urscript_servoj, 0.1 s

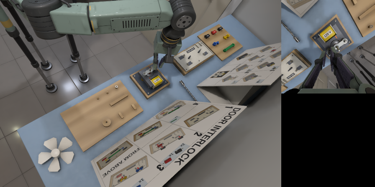R joints -7 111 -92 65 -70 97 99, 689 409 94, 0 0 -100, -43 -90 0, 12. Torso joints 591. Camera 979 96 642, -32 31 -90, 42 89 16
servoj([-0.1270, 1.9316, -1.6047, 1.1413, -1.2267, 1.6913, 1.7322])
rq_move(229)
set_torso([0.591])

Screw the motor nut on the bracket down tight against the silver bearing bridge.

servoj([-0.1236, 1.9090, -1.5668, 1.1482, -1.2622, 1.7128, 1.2552])
